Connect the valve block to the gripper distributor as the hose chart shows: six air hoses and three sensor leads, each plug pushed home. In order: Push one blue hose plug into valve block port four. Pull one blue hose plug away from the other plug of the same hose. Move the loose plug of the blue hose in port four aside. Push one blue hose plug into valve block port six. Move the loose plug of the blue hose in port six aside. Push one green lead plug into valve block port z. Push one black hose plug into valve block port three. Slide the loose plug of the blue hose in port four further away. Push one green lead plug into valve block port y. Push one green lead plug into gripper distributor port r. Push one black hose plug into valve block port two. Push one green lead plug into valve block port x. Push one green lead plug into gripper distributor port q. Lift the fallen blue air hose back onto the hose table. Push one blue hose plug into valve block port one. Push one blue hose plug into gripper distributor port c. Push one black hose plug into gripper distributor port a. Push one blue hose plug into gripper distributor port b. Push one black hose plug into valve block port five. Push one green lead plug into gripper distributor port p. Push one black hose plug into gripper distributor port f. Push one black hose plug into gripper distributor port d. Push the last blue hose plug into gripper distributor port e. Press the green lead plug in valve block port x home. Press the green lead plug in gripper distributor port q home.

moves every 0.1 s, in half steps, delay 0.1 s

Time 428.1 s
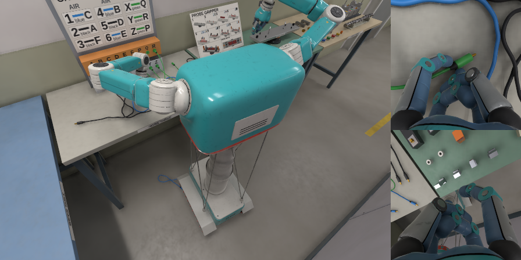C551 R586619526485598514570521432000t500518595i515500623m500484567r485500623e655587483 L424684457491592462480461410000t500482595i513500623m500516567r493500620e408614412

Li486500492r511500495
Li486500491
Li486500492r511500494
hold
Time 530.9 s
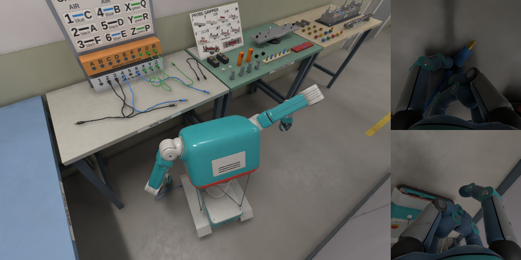C551 R670773470510596473513472405000t500518595i515500623m500484567r485500623e655663440 L445895424506595531521468593000t500482595i514500622m500516567r496500620e437786366

Li497499500r509500495
Li498499500
Li498499501
Li498499501r509501495
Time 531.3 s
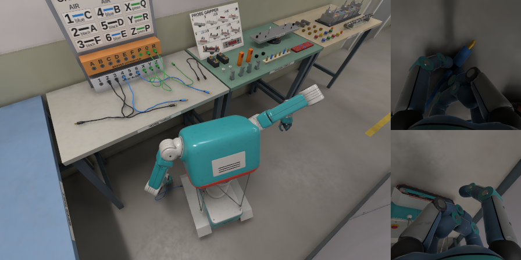C551 R670773470510596473513472405000t500518595i515500623m500484567r485500623e655663440 L445895424506595531521468593000t500482595i515500622m500516567r497500620e437786366

Li492500500r513500491
Li486500493r514500490
hold
Li487500493
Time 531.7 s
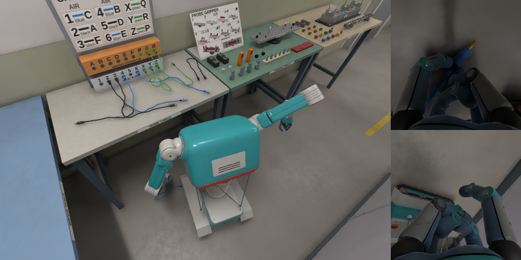C551 R670773470510596473513472405000t500518595i515500623m500484567r485500623e655663440 L445895424506595531521468593000t500482595i514500622m500516567r497500620e437786366

hold
Lr513500491
Li487500494r512500491
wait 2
Li488500494
hold
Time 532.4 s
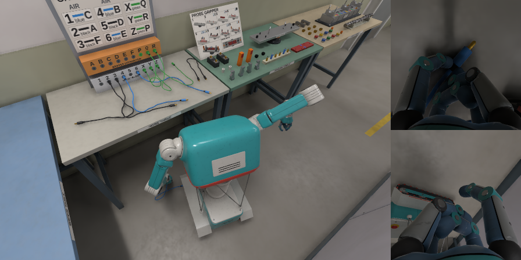C551 R670773470510596473513472405000t500518595i515500623m500484567r485500623e655663440 L445895424506595531521468593000t500482595i514500622m500516567r498500619e437786366

hold
Li488500495r512500492
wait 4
L504496500
L502488502498498498500
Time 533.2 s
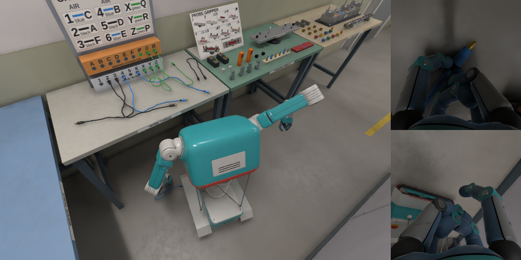C551 R670773470510596473513472405000t500518595i515500623m500484567r485500623e655663440 L445895424506595531521469593000t500482595i515500622m500516567r498500619e437786366

L489476509496494500500
L473468514494490500500i488500495
L461464519490484501500
L452462522488478501500
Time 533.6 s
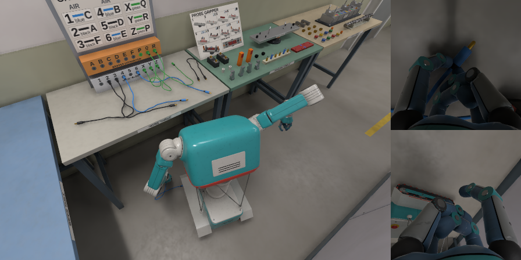C551 R670773470510596473513472405000t500518595i515500623m500484566r485500623e655663440 L442891426505596528517471594000t500482595i515500622m500516567r498500619e436785364

L448462522488476501500i489500495r511500492
L442462523486474501500
L439464521486470499500
L435466517488464499500
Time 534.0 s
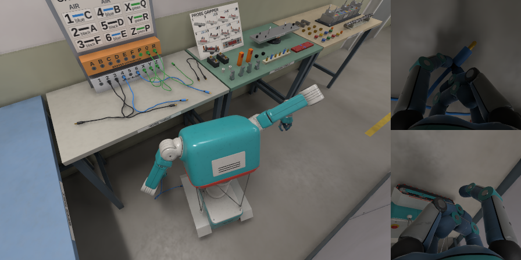C551 R670773470510596473513472405000t500518595i515500623m500484567r485500623e655663440 L429882431500598518496482598000t500482595i515500623m500516567r498500619e430783367

L433468513492458499500
L431470513494452498500
L428474508494446498500
L426476504494442500500
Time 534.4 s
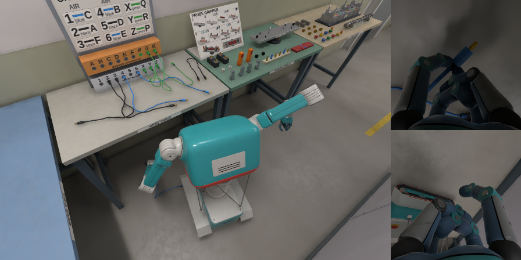C551 R670773470510596473513472405000t500518595i515500623m500484567r485500623e655663440 L414875434496599512463488592000t500482595i515500623m500516567r498500619e427782369

L426478502496442500500
L426478502498444500500
L428480498500446502500
L427482496500450504500
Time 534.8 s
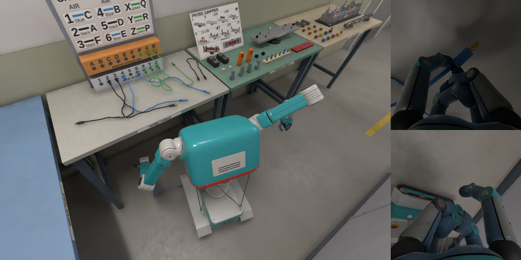C551 R670773470510596473513472405000t500518595i515500623m500484567r485500623e655663440 L398871434492599507428489568000t500482595i515500623m500516567r499500618e426782372

L429484493502456506500
L431486489503460508500
L433486485503464508500
L437486489503466508500
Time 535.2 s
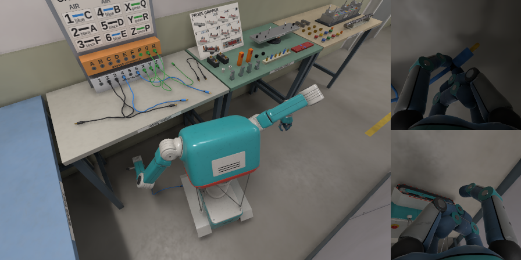C551 R670773470510596473513472405000t500518595i515500623m500484567r485500623e655663440 L382868432486599506410485540000t500482595i515500623m500516567r499500618e424781375

L451490492503474508500
L467494493500482506500
L484496495
hold
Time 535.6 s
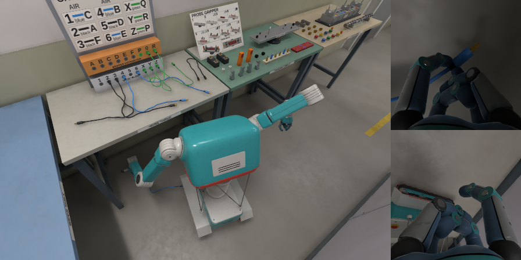C551 R670773470510596473513472405000t500518595i515500623m500484566r485500623e655663440 L373866430481598504405480524000t500482595i516500623m500516567r499500618e422781376

hold
L500498500
hold
hold
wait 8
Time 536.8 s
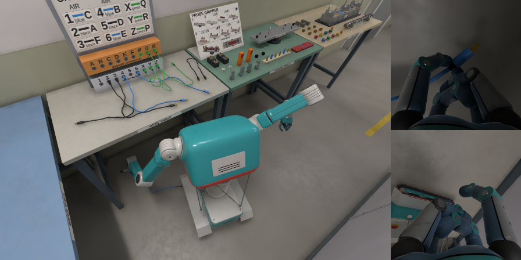C551 R670773470510596473513472405000t500518595i515500623m500484567r485500623e655663440 L372866430480598504405480524000t500482595i516500623m500516567r500500618e422781377

hold
hold
hold
hold
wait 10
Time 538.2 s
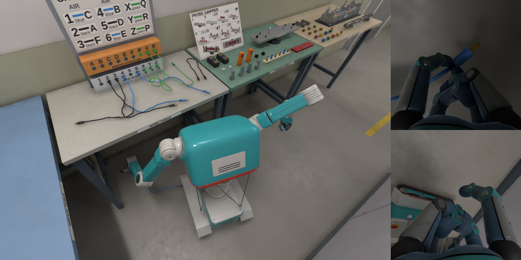C551 R670773470510596473513472405000t500518595i515500623m500484567r485500623e655663440 L372866430480598504405480524000t500482595i516500623m500516567r500500618e422781377

hold
hold
hold
hold
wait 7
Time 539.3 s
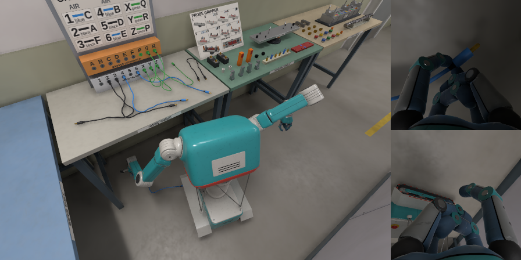C551 R670773470510596473513472405000t500518595i515500623m500484567r485500623e655663440 L372866430480598504405480524000t500482595i516500623m500516567r500500618e422781377

hold
hold
hold
hold
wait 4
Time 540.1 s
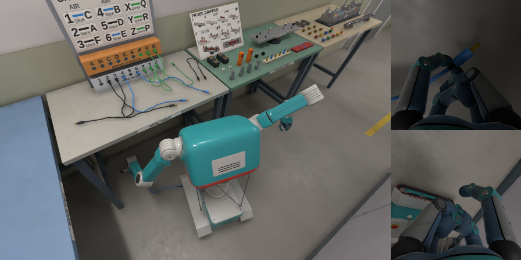C551 R670773470510596473513472405000t500518595i515500623m500484567r485500623e655663440 L372866430480598504405480524000t500482595i516500623m500516567r500500618e422781377

hold
hold
hold
hold
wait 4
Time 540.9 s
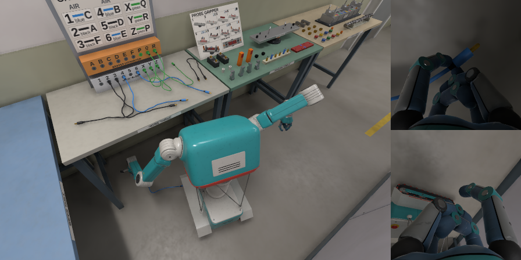C551 R670773470510596473513472405000t500518595i515500623m500484567r485500623e655663440 L372866430480598504405480524000t500482595i516500623m500516567r500500618e422781377

hold
hold
hold
hold
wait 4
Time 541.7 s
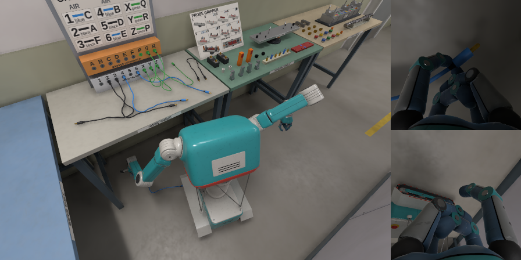C551 R670773470510596473513472405000t500518595i515500623m500484567r485500623e655663440 L372866430480598504405480524000t500482595i516500623m500516567r500500618e422781377

hold
hold
hold
hold
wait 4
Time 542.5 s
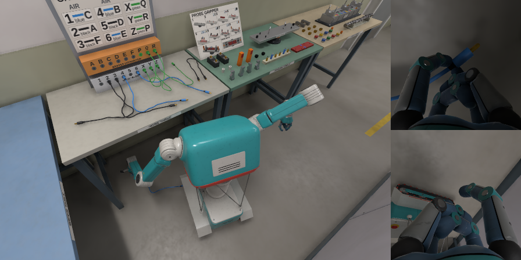C551 R670773470510596473513472405000t500518595i515500623m500484566r485500623e655663440 L372866430480598504405480524000t500482595i516500623m500516567r500500618e422781377

hold
hold
hold
hold
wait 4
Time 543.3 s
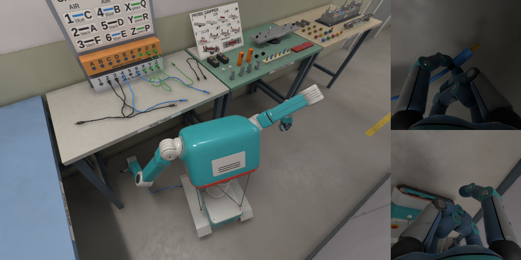C551 R670773470510596473513472405000t500518595i515500623m500484567r485500623e655663440 L372866430480598504405480524000t500482595i516500623m500516567r500500618e422781377

hold
hold
hold
hold
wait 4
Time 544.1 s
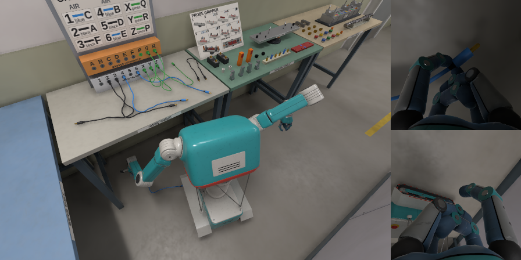C551 R670773470510596473513472405000t500518595i515500623m500484567r485500623e655663440 L372866430480598504405480524000t500482595i516500623m500516567r500500618e422781377

hold
hold
hold
hold
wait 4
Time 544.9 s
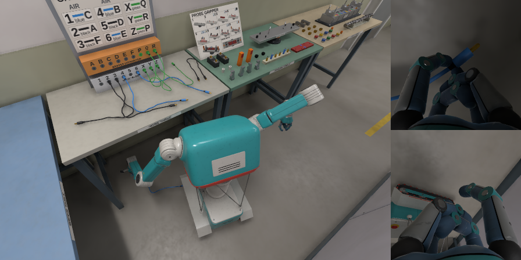C551 R670773470510596473513472405000t500518595i515500623m500484567r485500623e655663440 L372866430480598504405480524000t500482595i516500623m500516567r500500618e422781377

hold
hold
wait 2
Li491500499r508500493
Li487500494r510500491
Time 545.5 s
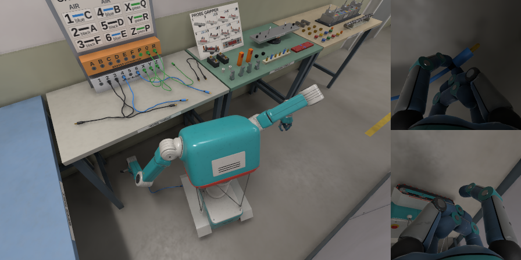C551 R670773470510596473513472405000t500518595i515500623m500484566r485500623e655663440 L372866430480598504405480524000t500482595i516500624m500516567r500500617e422781377

Lr509500493
Li486500493r506500495
Lr505500497
hold
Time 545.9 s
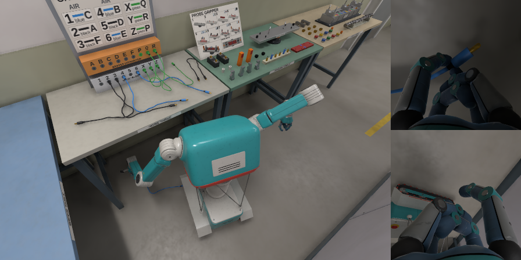C551 R670773470510596473513472405000t500518595i515500623m500484567r485500623e655663440 L372866430480598504405480524000t500482595i516500624m500516567r502500615e422781377

Li487500494
hold
hold
hold
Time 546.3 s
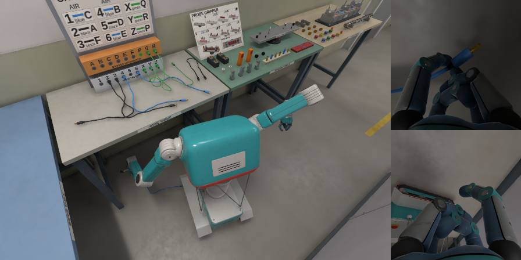C551 R670773470510596473513472405000t500518595i515500623m500484567r485500623e655663440 L372866430480598504405480524000t500482595i516500625m500516567r502500615e422781377

hold
hold
L496496500
L492496503
L490494503
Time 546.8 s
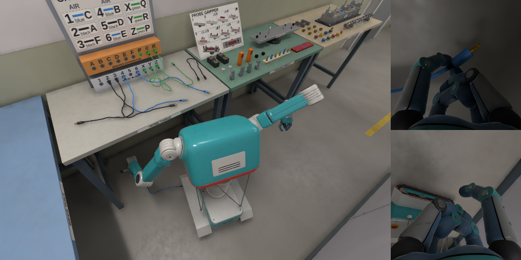C551 R670773470510596473513472405000t500518595i515500623m500484567r485500623e655663440 L371866430480598504405480524000t500482595i516500625m500516567r502500615e422781377

L490494503
L490494503500500502500
L488494503
L488496501
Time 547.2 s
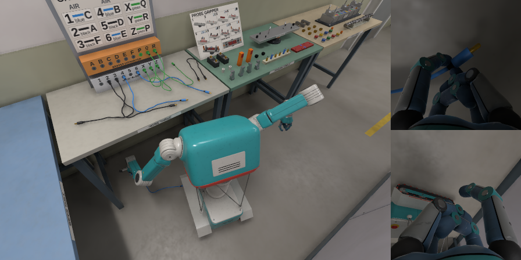C551 R670773470510596473513472405000t500518595i515500623m500484567r485500623e655663440 L370865431480598504405479524000t500482595i516500625m500516567r502500615e421780378

L490496501
L490494503502500502500
L490494503
L490494503
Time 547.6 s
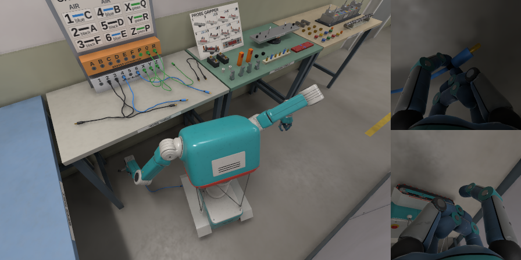C551 R670773470510596473513472405000t500518595i515500623m500484566r485500623e655663440 L367865431479598505405478524000t500482595i516500625m500516567r502500615e420780379

L490494503
L490496503
L490496501
L490494503
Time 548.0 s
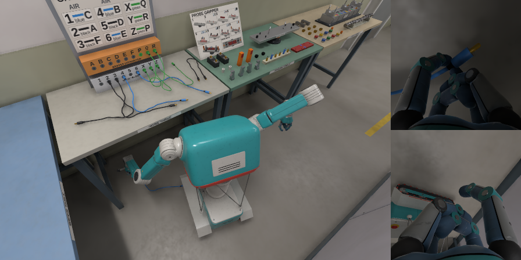C551 R670773470510596473513472405000t500518595i515500623m500484567r485500623e655663440 L365864432479598505405478524000t500482595i516500625m500516567r502500615e419779380

L488494503500500502500
L488494501
L490494501
L490494503
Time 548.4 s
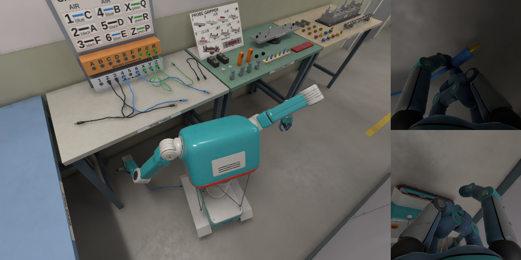C551 R670773470510596473513472405000t500518595i515500623m500484567r485500623e655663440 L363863432478597505405478524000t500482595i516500624m500516567r502500615e418779381

L490496503
L490496503
L490494503500500502500
L490494503
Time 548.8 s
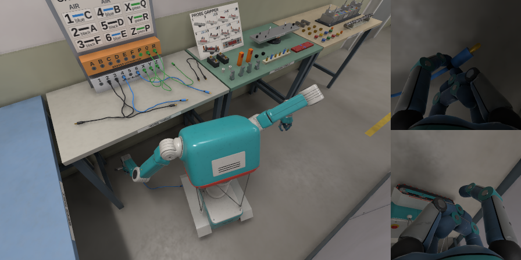C551 R670773470510596473513472405000t500518595i515500623m500484567r485500623e655663440 L360863433478597505406477524000t500482595i516500624m500516567r502500615e417778383

L490494503
L490494503
L490494503
L490496503
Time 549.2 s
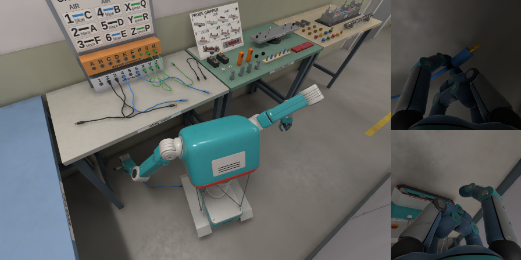C551 R670773470510596473513472405000t500518595i515500623m500484567r485500623e655663440 L358862433477597505406477524000t500482595i516500624m500516567r502500615e416778384

L490496501502498502500
L490494501
L490494501
L488494503
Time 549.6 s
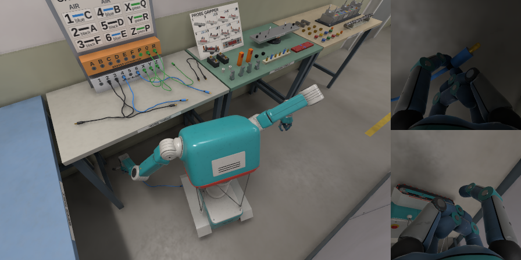C551 R670773470510596473513472405000t500518595i515500623m500484566r485500623e655663440 L356862434476597506406476523000t500482595i516500624m500516567r502500614e415777385

L490496503
L490496503500502502500
L490494503
L490494503
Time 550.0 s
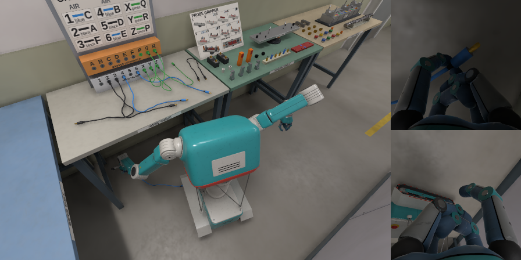C551 R670773470510596473513472405000t500518595i515500623m500484567r485500623e655663440 L353861434476597506406475523000t500482595i516500624m500516567r502500614e414776387

L490494501
L488494503
L488494503
L490494503500500502500
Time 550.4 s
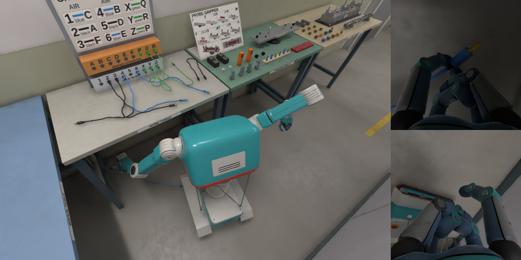C551 R670773470510596473513472405000t500518595i515500623m500484567r485500623e655663440 L351860435476597506406475523000t500482595i516500624m500516567r502500614e413776389

L490494501
L490494503
hold
L496496502
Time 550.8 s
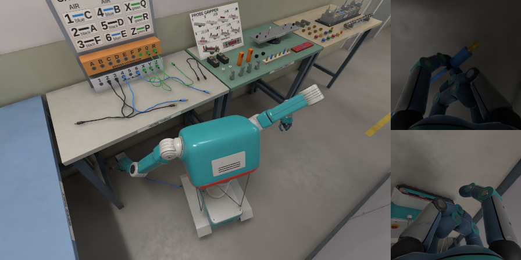C551 R670773470510596473513472405000t500518595i515500623m500484567r485500623e655663440 L350860435475597506406474523000t500482595i516500625m500516567r503500614e412775390

hold
hold
hold
hold
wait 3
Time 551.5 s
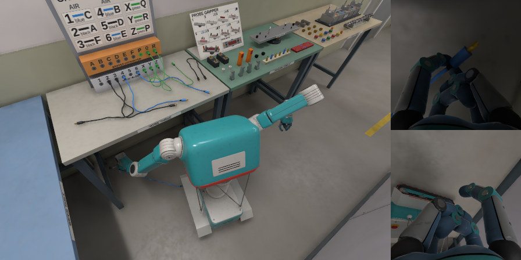C551 R670773470510596473513472405000t500518595i515500623m500484566r485500623e655663440 L350860435475597506406474523000t500482595i516500625m500516567r503500614e412775391

hold
B497500500
B487500500
B472500500
B460500499
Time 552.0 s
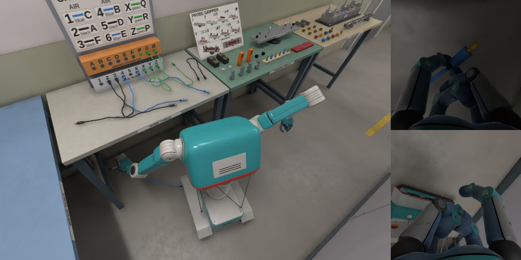C551 R672773464510596473513472405000t500518595i515500623m500484567r485500623e657663434 L351860429475597506406474523000t500482595i516500625m500516567r503500614e414775385

B453500499
B451500498
B455500498
B466500498
